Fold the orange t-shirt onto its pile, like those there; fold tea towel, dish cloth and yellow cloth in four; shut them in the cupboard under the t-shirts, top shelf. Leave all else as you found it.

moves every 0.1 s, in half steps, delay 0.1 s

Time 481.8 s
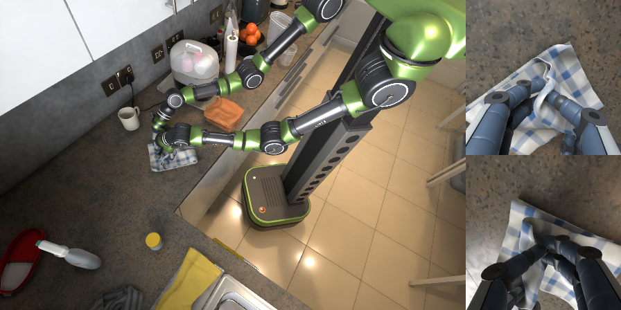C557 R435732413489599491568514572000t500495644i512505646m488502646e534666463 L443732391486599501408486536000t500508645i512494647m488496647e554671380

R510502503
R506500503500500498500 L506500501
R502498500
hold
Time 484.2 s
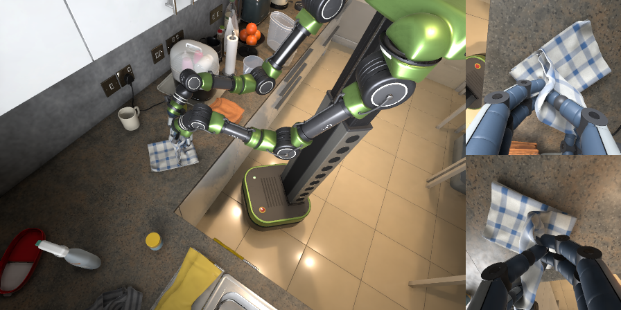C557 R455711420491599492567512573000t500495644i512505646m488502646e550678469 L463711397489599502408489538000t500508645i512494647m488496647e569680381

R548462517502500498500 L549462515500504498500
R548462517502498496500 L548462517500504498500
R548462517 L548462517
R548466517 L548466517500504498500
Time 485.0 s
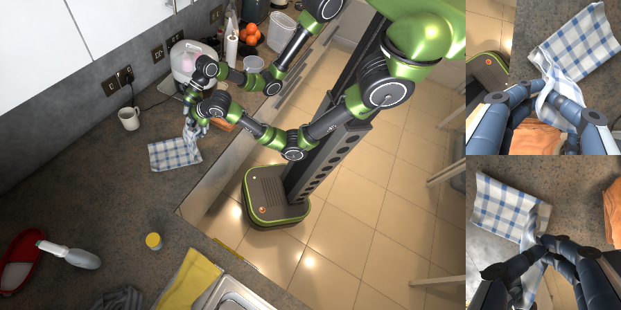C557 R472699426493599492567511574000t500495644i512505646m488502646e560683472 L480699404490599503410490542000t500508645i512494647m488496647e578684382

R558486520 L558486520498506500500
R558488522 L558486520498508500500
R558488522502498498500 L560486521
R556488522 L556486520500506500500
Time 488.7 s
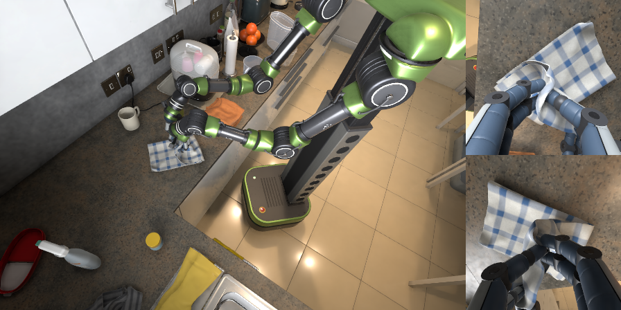C557 R450719418493600493568510572000t500495644i512505646m488502646e547676467 L458719396489599502408489537000t500508645i512494647m488496647e566679381

R469538491 L469536489
R469538491 L471538489
R471536491 L471536491
R477532493 L477532491
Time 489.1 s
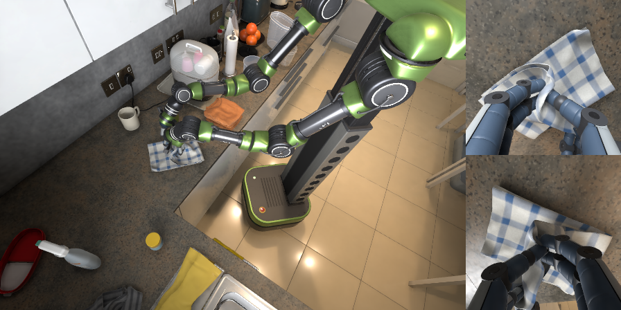C557 R444726416492599493568511572000t500495644i512505646m488502646e542673465 L452726394489599502408489536000t500508645i512494647m488496647e562676380

R485522494 L483522494
R492512497 L494512497
hold
L502498500
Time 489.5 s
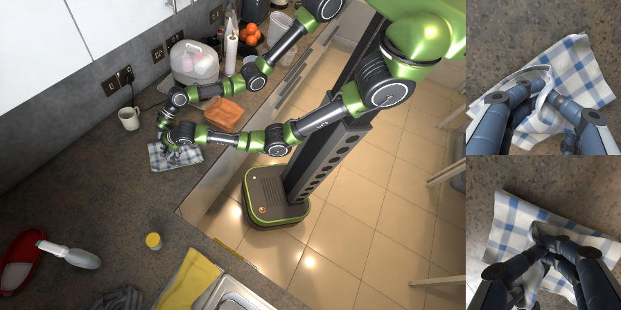C557 R441731415492599493568511572000t500495644i512505646m488502646e538670464 L449731393489599502408489537000t500508645i512494647m488496647e558674380

hold
hold
R498510500498500502500 L490512495500498502500
R494520499 L483522492
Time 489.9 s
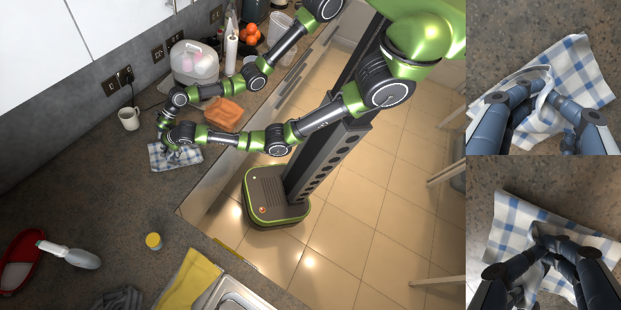C557 R441731415492599493568511572000t500495644i512505646m488502646e538670464 L449731393489599502408489536000t500508645i512494647m488496647e558674380

R496520500 L485520492
hold
hold
hold
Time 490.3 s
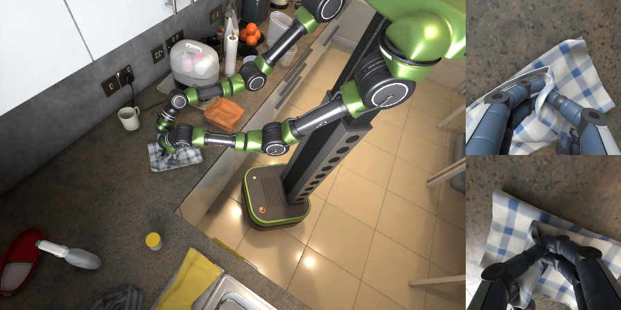C557 R440734414491599492568512572000t500495644i512505646m488502646e537669464 L446734391488599502407488536000t500508645i512494647m488496647e556672380

hold
hold
R498502500t500525484i500479488m500480488 L498502500500500502500t500473483i500523488m500524486
R492504499498500502500t500516490i500487493m500489493 L494504499t500482489i500514492m500515491
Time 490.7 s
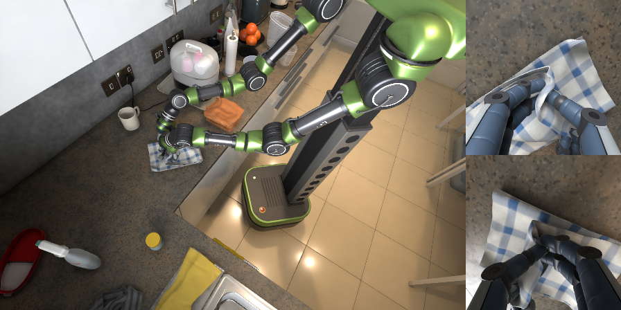C557 R440734414491599492568512572000t500495644i512505646m488502646e537670464 L446734391488599502407488536000t500508645i512494647m488496647e556672380

R490504497498500504500t500497498i500504498m500506499 L492506497500500504500t500500497i500497498m500496497
R488504497497502506500t500483501i500516500m500519501 L492504497499500506500t500514500i500485500m500483499
R487504494499502508500t500480502i500518501m500519501 L490506497497500508500t500516502i500483501m500481500
R485506494497502510500t500483502i500515501m500517501 L490506495497500510500t500515502i500485501m500484501
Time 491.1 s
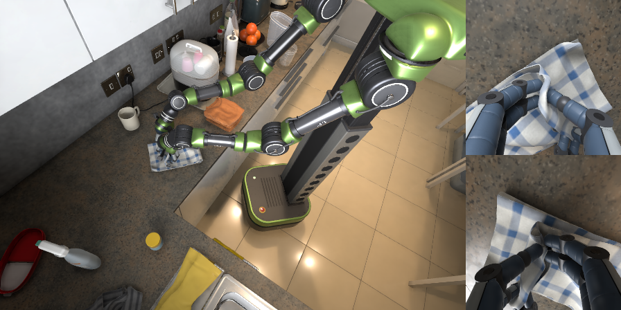C557 R438735414489599490568515572009t500487644i512513645m488512646e536668463 L444735391485599501408486536010t500514644i512487646m488488646e555672380

R486506496497500508500t500494501i500506501m500507501 L489504495497500508500t500506501i500494501m500493501
R486504498497500508500 L489504495497498508500i500499500m500499500
R482504496497500508500 L485504492497498508500t500499500
R478504496497500510500i500499500 L485506490497500510500
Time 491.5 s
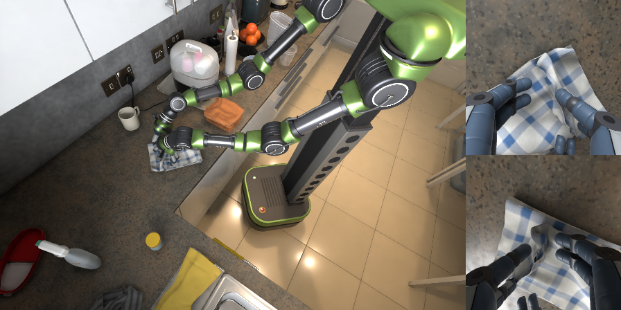C557 R435736413484598489568519571030t500476645i512523647m488523647e535667463 L442736390481598499408482535029t500524645i512477647m488477647e555671380

R474506495497500512500 L481506488497500512500
R474506497497500512500 L479506488497500512500
R472504495497500512500 L477506489497500512500
R472504495497502512500 L477504491497500512500
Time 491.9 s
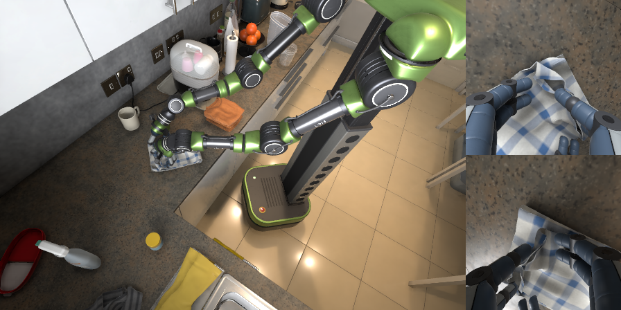C557 R429738412478597487566525571029t500476645i512522647m488523647e532665462 L438738388474597497409477536028t500523645i512478647m488478646e554671379

R475504493497502512500 L475504491497500512500
R475502493497500512500 L475502491497498512500
R475500491497500512500 L475500491497498512500
R477496493497500512500 L475498491497498512500
